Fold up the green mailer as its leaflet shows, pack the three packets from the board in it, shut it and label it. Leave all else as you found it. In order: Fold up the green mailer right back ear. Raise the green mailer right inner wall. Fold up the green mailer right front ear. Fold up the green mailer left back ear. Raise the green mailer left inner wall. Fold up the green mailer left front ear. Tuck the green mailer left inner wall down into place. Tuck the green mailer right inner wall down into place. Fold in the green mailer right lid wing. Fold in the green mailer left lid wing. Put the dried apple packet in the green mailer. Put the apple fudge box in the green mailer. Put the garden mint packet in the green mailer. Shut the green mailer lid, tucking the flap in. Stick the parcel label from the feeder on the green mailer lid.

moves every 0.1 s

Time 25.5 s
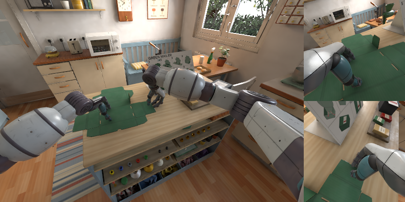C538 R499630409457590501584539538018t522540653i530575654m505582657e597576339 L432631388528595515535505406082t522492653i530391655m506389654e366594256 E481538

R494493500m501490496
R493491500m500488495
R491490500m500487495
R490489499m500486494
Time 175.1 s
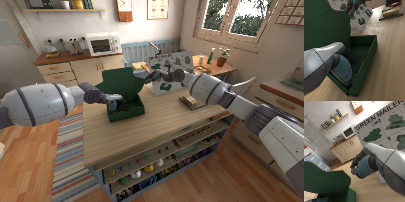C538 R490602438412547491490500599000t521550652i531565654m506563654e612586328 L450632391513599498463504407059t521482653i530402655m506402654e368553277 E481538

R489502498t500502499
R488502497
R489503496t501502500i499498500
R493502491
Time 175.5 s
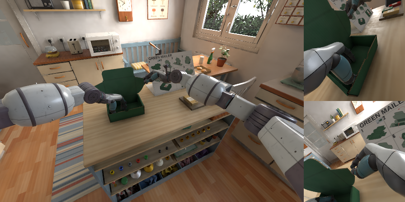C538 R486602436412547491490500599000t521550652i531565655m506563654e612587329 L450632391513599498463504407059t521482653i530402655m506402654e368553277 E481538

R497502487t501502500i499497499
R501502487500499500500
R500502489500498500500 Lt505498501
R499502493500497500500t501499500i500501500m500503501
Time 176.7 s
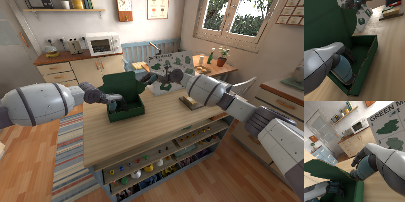C538 R482602425415547476472500596012t522542653i530574655m506574655e612588328 L450632390513599498463503407060t522482653i530402655m506402654e368553277 E481538

R485502494500492500500t501492501m500502500
R483502494500491500500t501487501i500505500m500505500
R481502495500491500500t501484501i500508500m500507500
R482503497499492500500t501481500i500510500m500510500
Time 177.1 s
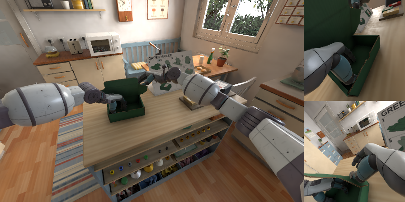C538 R476601422418547466461499592028t522533653i530581655m506581654e605591330 L450632390513599498463503407061t523483653i530402655m506402654e368553277 E481538

R483504497499493499500t500490501i500501500m500501500
R485504498t500491500i500501500m500502500 Lt504497500
R486503499500499500500t499500501i500498500m500498500 Lt503497500
R487504499t498503500i500499500
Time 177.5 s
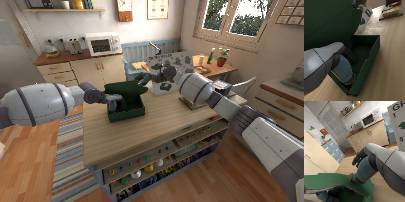C538 R471601421420547461456500590034t523528653i530583655m506583654e600591332 L450632390513599498463503407060t523482653i530402655m506402654e368553277 E481538

R487504500500500500500t499509499i500496499m500498499
R489504502t500511498i500494498m500497499 Lt503498501
R491503504t500507499i500495499
R492503504t500506498i500495499m500497499 Lt502498501
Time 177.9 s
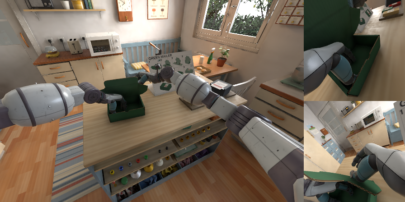C538 R467602421421547461456500590018t523540652i530577653m506580654e597592333 L450632390514599498463504407060t523483653i530402655m506402654e368553277 E481538

R492503504t499501500i500499500m500498500e496497503 Lt502497501
R493503504t500503500i500497500m500497500
R494503505t500503500i500497500
Rt500504499i500496499m500497499 Lt502497500
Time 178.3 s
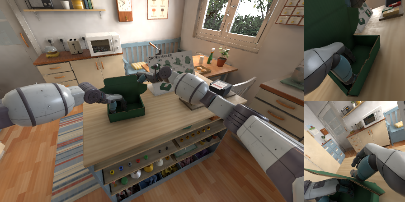C538 R464602421421547461456500590011t523544651i530573653m506577653e595591335 L450632390514599498463503407060t522483654i530402655m506402654e368553277 E481538

Rt500504499i500496499m500497499
Rm500497500 Lt501497500
Rt500502500
Rt500502500i500499500m500498500
Ri500499500
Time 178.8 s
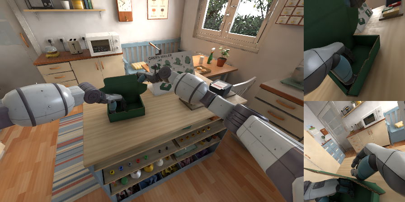C538 R464602421421547461456500590003t523548650i530569652m506573653e594591335 L450632390514599498463503407060t522483653i530402655m506402654e368553277 E481538

Rt500502500i500498500m500498500
Ri500498500m500498500
Rt500502500i500498500
Ri500498500m500498500
R499504503t500502500i500498500
R499505504t500502500i500498500m500498500
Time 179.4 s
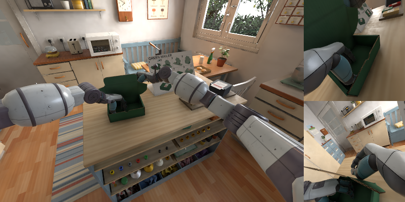C538 R464602421421547461456500590000t523550651i530567653m506570653e594591335 L450632390514599498463503407060t522483653i530402655m506402654e368553277 E481538

Rt500503500i500497500m500498500 Lt501497501
Rt500503499i500497499m500498500
Rt499498501i500500501m500500501
Rt499496501i500501501
hold
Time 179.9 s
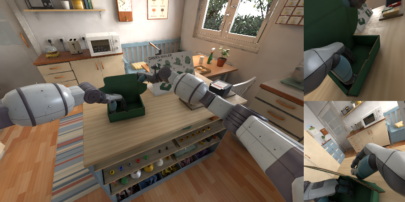C538 R464603422421547461456500590000t522548652i530567654m506569654e594591335 L450632390514599498463503407060t522482654i530402655m506402654e368553277 E481538

Rt500501500i500498499m500499500
R506503506500502500500t500506498i500495498m500497499
R517503513500506500500t500508498i500495498
R529503519500509500500m500498499 Lt501497500
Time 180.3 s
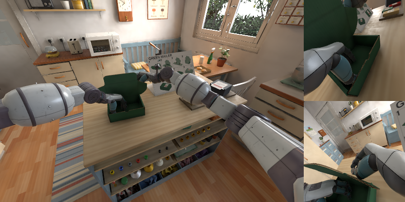C538 R469603425419547466461500592000t522551651i530566653m506567653e596591334 L450632390514599498463503407060t522482654i530402655m506402654e368553277 E481538

R534503521500511500500t500499500i499500500m500501500 Lt500497500
R537503520500513500500t500497501i500501501m500501501e530492490 L500517502500500498500
R538502518500515500500t500497501e534488488 L500515503495500497500
R541502516499517500500t500498502i500500501m500499501e537486486 L499512505492499496500
